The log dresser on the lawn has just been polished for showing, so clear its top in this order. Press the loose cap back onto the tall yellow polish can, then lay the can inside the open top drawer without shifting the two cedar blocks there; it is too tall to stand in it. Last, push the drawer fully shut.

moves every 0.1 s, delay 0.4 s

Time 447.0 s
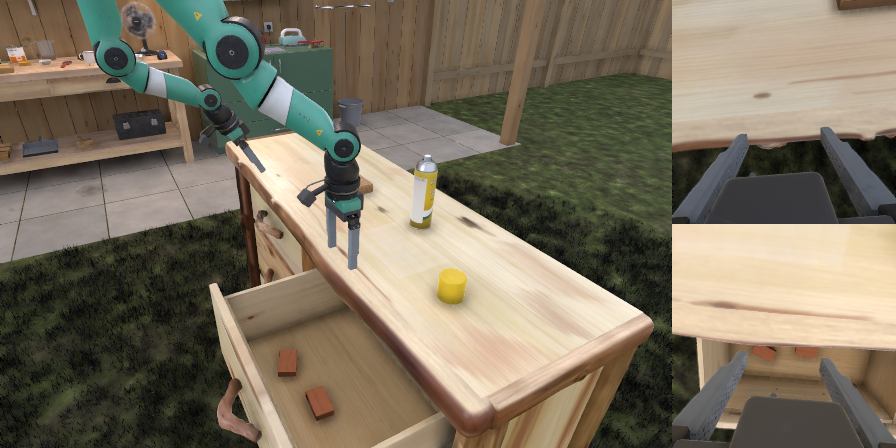C531 R503631439500600500546500411080e459527437 L440630561543588522546500411080e368543524

hold
R506500500501502497500 L497491502501499498500
R514498500502505491500 L493477505503497495500
R521495499504508485500 L488460509506495492500
R523490499504510482500 L483447511508494490500
R523484498505511480500 L481438513509493488500
R521479498505511479500 L480434514509492487500
R518476497505511479500 L479433514509492487500
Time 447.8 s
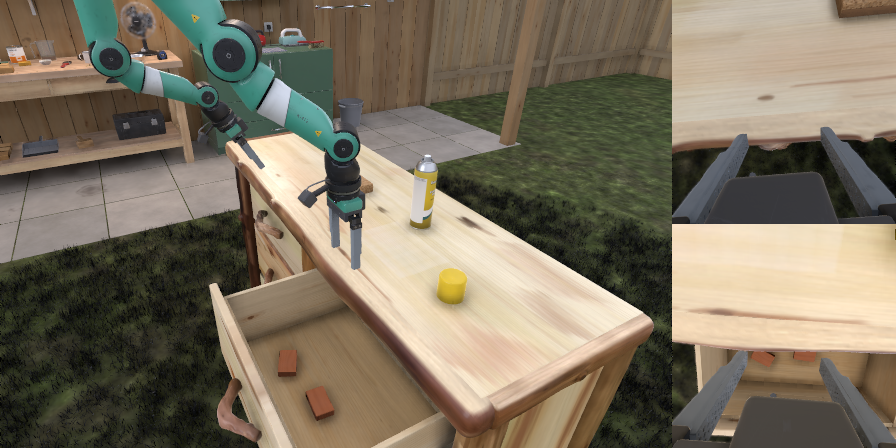C531 R506631439508600502542498409080e455530436 L439624562546585525548500412080e363543521

R516473497505511479500 L479432513509492487500
R515470497505511479500 L479431513510492487500
R513468497505511479500 L479431513510492487500
R513466496505511479500 L479431513510492487500
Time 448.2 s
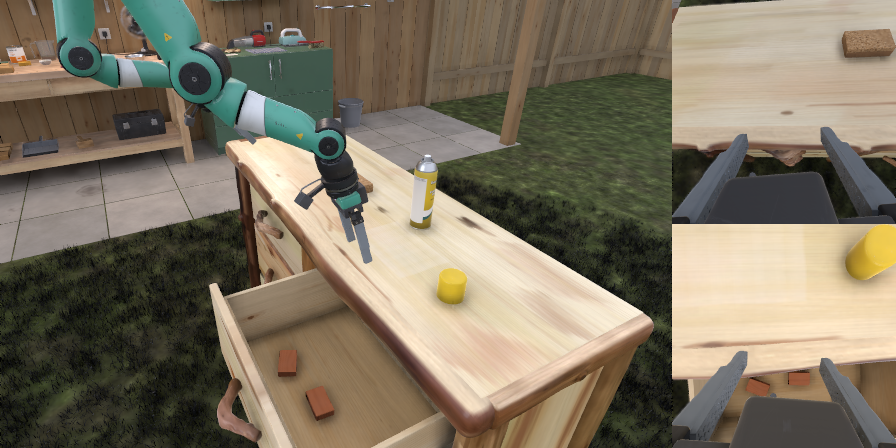C531 R513625438530595505530495405080e441538434 L432604567554576537555501417080e349541512

R512465495505511479500 L480432512510492488500
R510465495505510479500 L481438511509492489500
R509465495505510480500 L484446509508493490500
R507469496505508483500 L488459507506495492500
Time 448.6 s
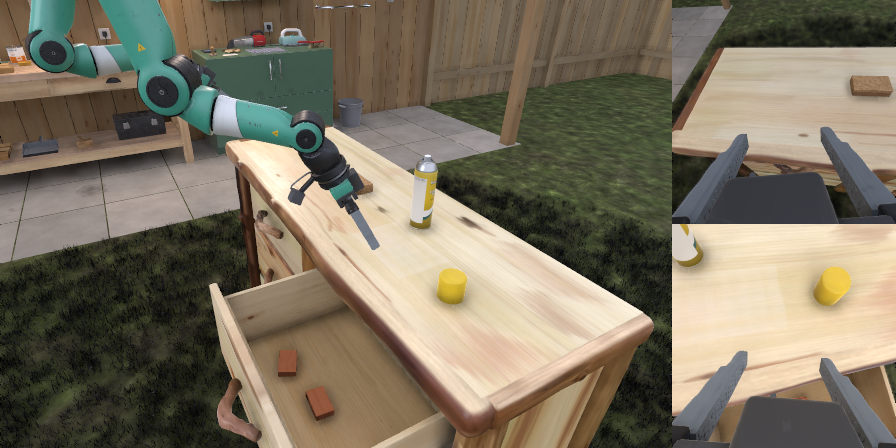C531 R518615437552585504516495401080e428542434 L425581571560563549563501422080e341536503

R505476497504506487500 L492471505504496495500
R503485498502504491500 L495483503503498497500
hold
hold
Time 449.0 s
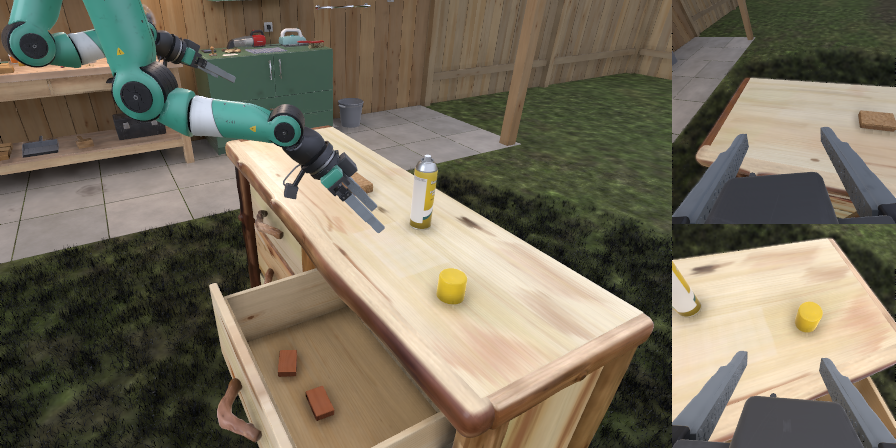C531 R521603435570571502504498400080e419543434 L420563574562551559569500427080e337532495

hold
hold
B501499500
B506491500
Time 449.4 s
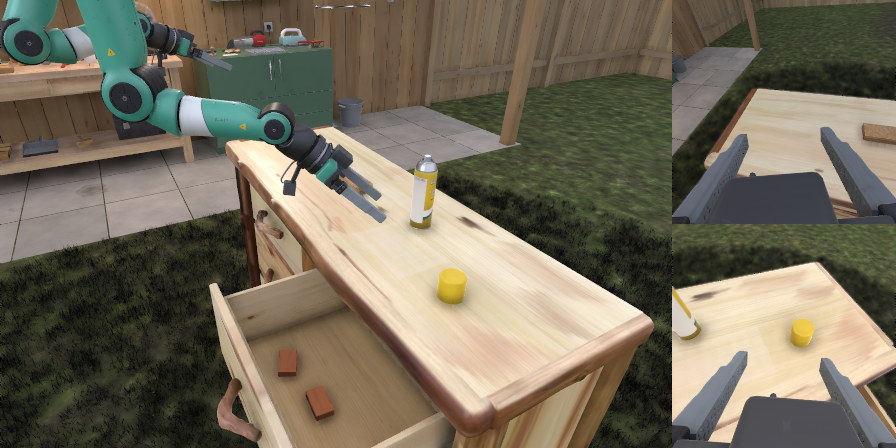C531 R522600435575566500501500400080e416543434 L419559574562548561570500429080e337531494

B514479500
B523466500
R502499499 B529459500
B530457500
B527461500
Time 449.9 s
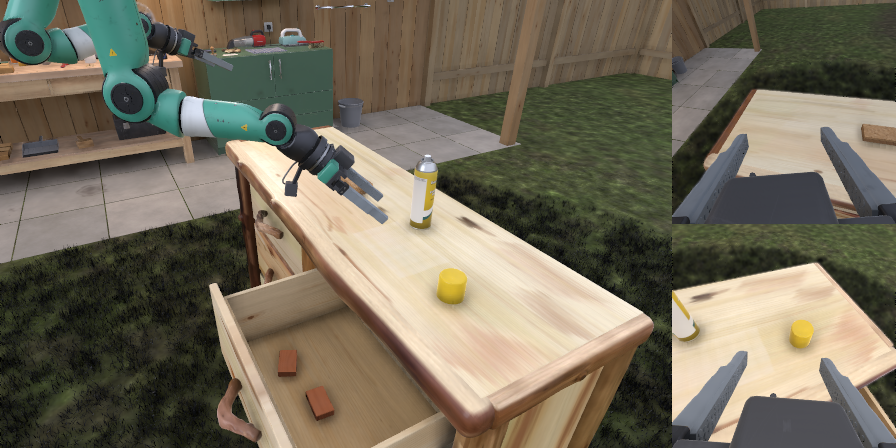C531 R525600433575566500500500400080e420543432 L422559572563548561570500429080e341531491

B520470500
B511484500
hold
hold
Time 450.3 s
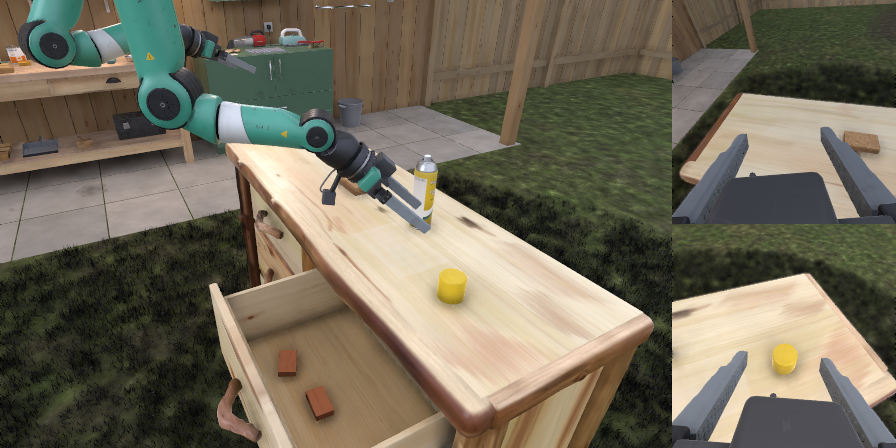C531 R544599423575566500500500400080e439543422 L441559562563548561570500429080e359531482

hold
hold
hold
hold
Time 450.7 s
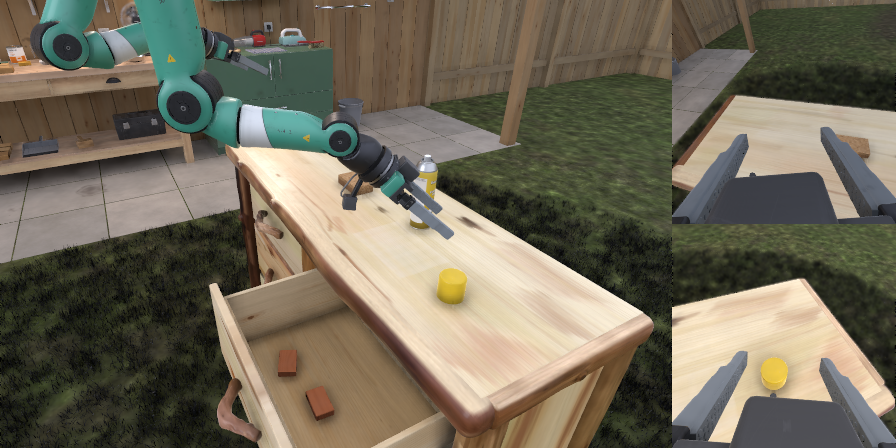C531 R549600421575566500501500400080e443543420 L446559560562548562570500429080e364531479

R500502500 L500502500
R500508500e500508500 L500508500e500508500
R500516500e500517500 L500516500e500517500
R500525500e500525500 L500525500e500525500
R500532500e501528500 L500532500e500527500
R500533500e502528500 L500533500e500528500
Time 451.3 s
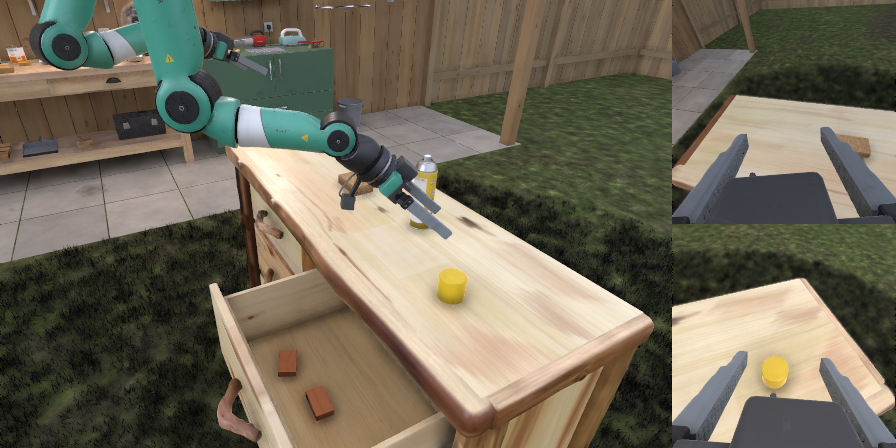C531 R548600421575566500501500400080e443544420 L445559560563548562570500429080e363532479

R500530500e501528500 L500531500e500528500
R500528500e500528500 L500529500e500528500
R500528500e500528500 L500528500e500528500
R500529500e500528500 L500528500e500528500
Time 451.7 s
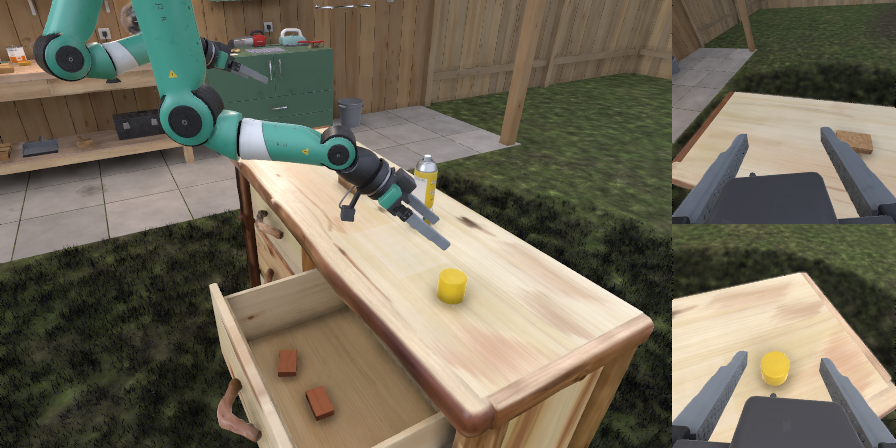C531 R548608421575566500501500400080e443552420 L446567560563548562570500429080e363540479

R500528500e500528500 L500528500e500528500
R500526500e500528500 L500526500e500528500
R500520500e498528500 L500520500e500528500
R500512500 L500512500
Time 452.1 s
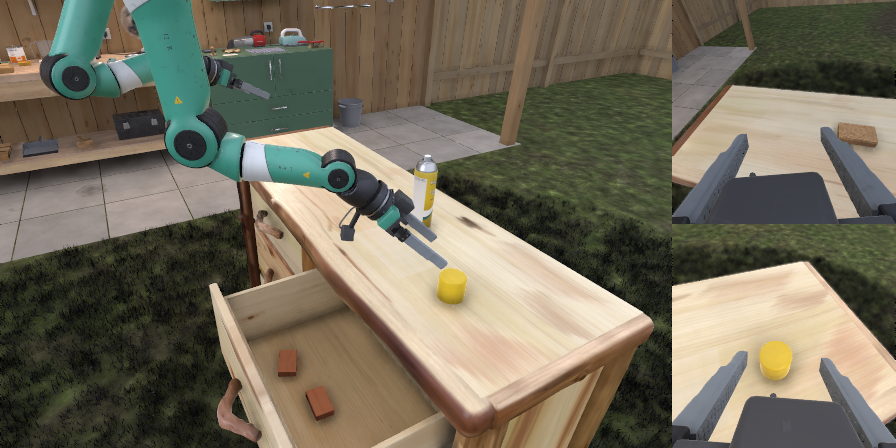C531 R548618421575566500501500400080e443561420 L446577560563548562570500429080e363549479

hold
hold
hold
R508508502500500497500
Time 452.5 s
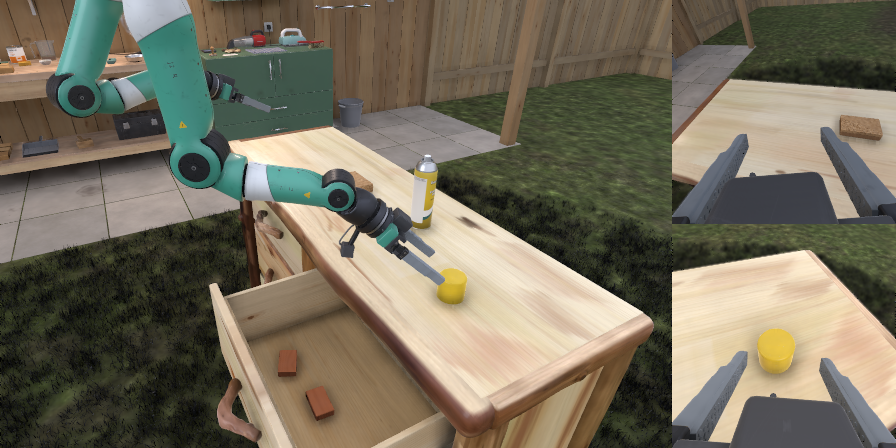C531 R548626421575566500501500400080e443570420 L446585560563548562570500429080e364558479

R518516504500499494500
R528524506500498491500
R533528507501498490494
R533529506501499491500
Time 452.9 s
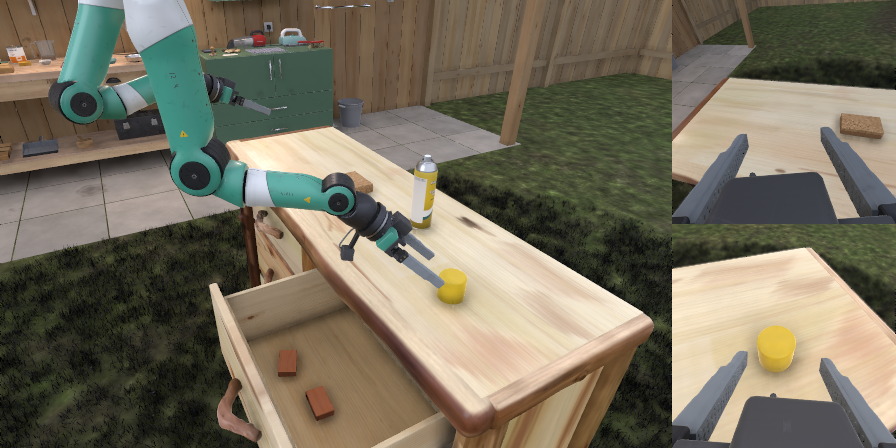C531 R549627421575566500501500400080e443571420 L446586560563548562570500429080e364559479

R530526505501499493493
R522520503
R515514502
hold
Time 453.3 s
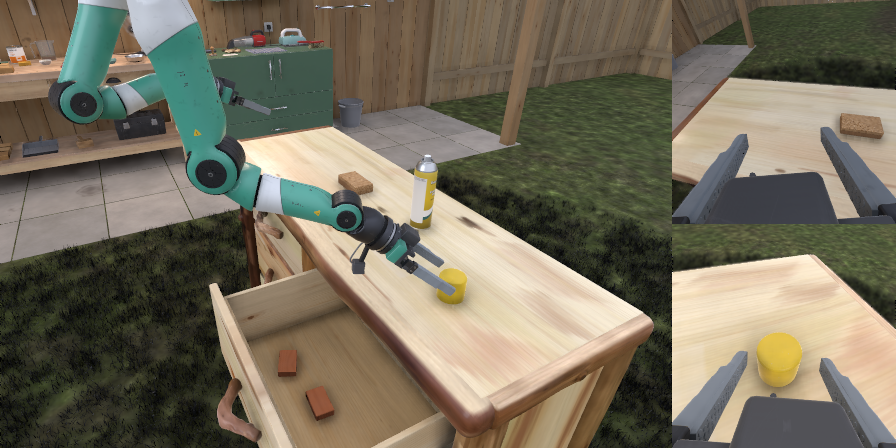C531 R558635422581558502502500400074e456569420 L446586560563548561570500429080e364559479

R503504500
hold
R500501500500500500483
hold
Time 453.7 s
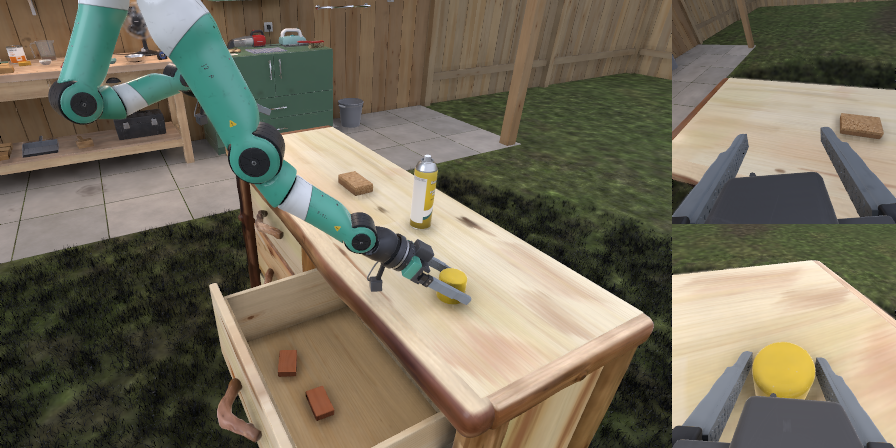C531 R565641424584554503503500400069e471564421 L446586560563548561570500429080e364559479

hold
hold
hold
hold
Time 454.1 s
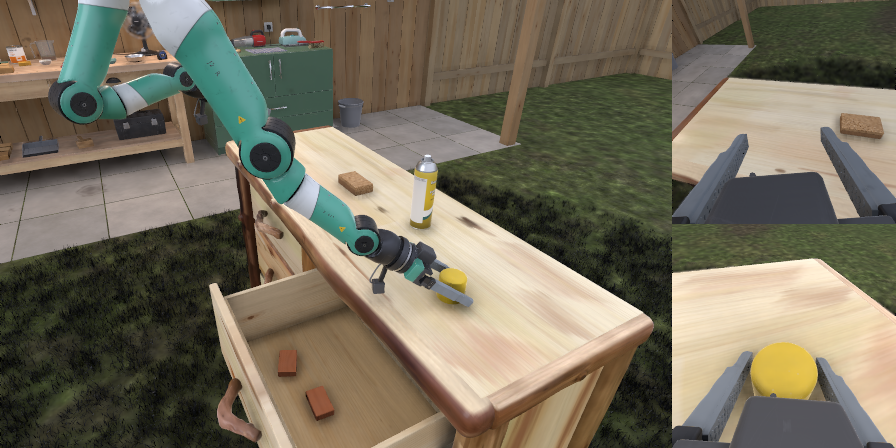C531 R565641423584554503503500400069e472563421 L446586560563548562570500429080e364559479

hold
R500500500500500500496
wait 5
R500489503
R501476507500498500500
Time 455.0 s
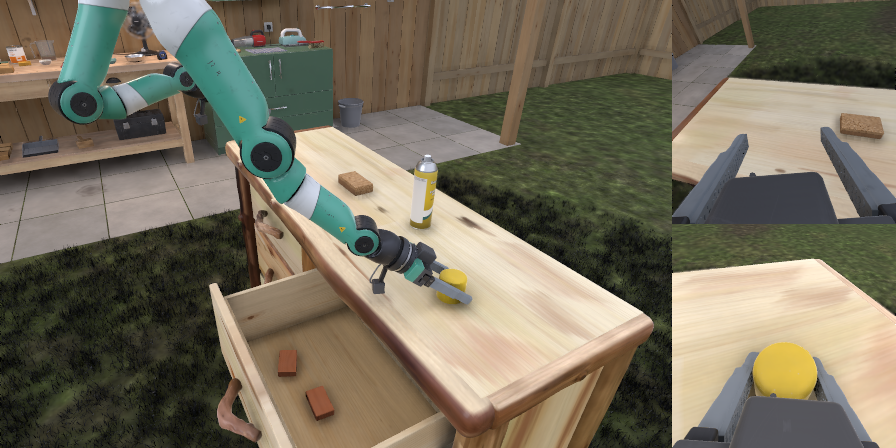C531 R565642424584554503503500400054e472563421 L446586560563548562570500429080e364559479

R501463520500494499500
R501455535501490498500
R501450546502487498500
R501448551503485497500
R501447552503484497500
R500448552503484497500
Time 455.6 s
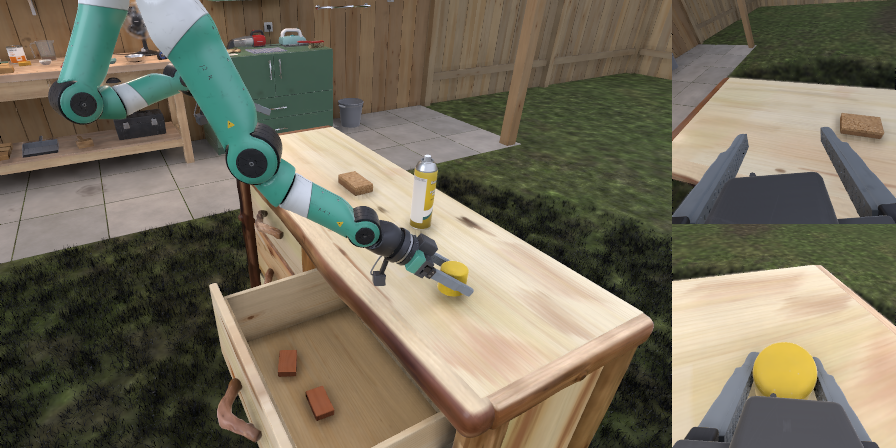C531 R566634427584554505506500400054e461567421 L445586560562548562570500429080e364559479

R499448553503485498500
R498450553502486498500
R497452554502488498500
R496454554501488499500
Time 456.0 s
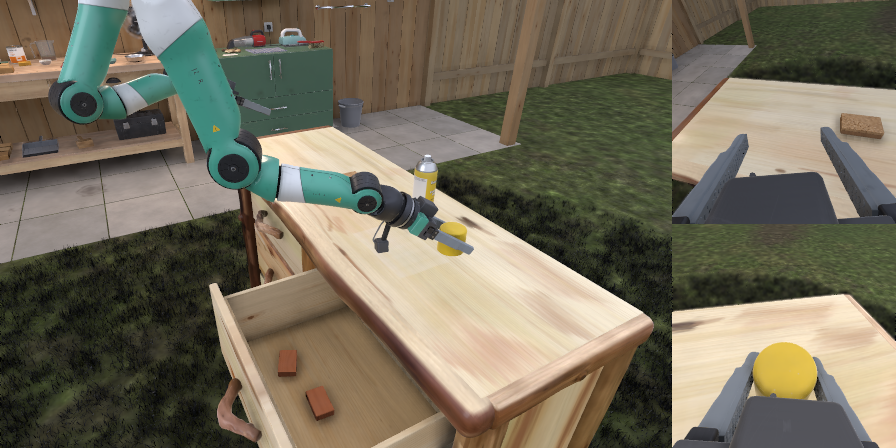C531 R566617443583552520522502402054e456569422 L445586560562548562570500429080e364559479

R494458556500489500500
R491462558499490501500
R487471561498490501500
R484481562498491502500
